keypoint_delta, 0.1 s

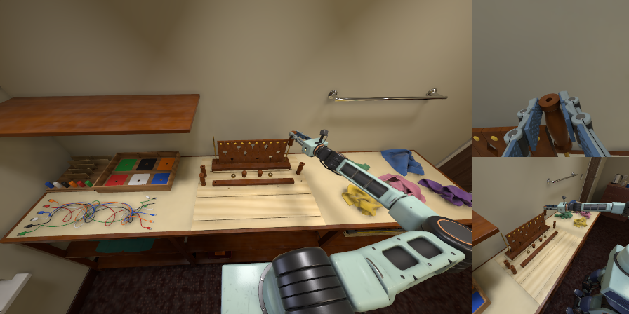R 334 533 716, -30 20 93, 95 0 30, 28. Base. Camera 814, 0 70 71, 100 0 0

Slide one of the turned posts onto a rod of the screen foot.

R515505506483500488464500492 B500500500
